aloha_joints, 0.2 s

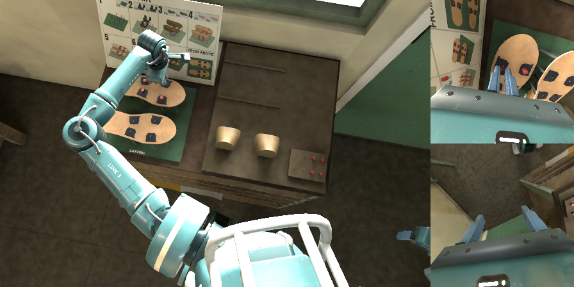R joints 60 86 -54 127 -88 97 -140, 327 -362 1038, 0 -1 -100, 0 100 -1, 80. L joints 86 78 -90 82 -91 86 -68, 434 529 988, 0 0 -100, -95 -31 0, 10. Torso joints 443. Base. Camera 97 150 1951, 23 12 -97, 48 -88 0
[1.509, 1.363, -1.567, 1.429, -1.580, 1.509, -1.192, 0.09, 1.054, 1.505, -0.935, 2.218, -1.533, 1.694, -2.436, 0.73, 0.443, 0.000, 0.000, 0.000]

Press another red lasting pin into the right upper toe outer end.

[1.494, 1.366, -1.558, 1.435, -1.582, 1.504, -1.189, 0.00, 1.057, 1.503, -0.917, 2.217, -1.522, 1.710, -2.434, 0.73, 0.438, 0.000, 0.000, 0.000]
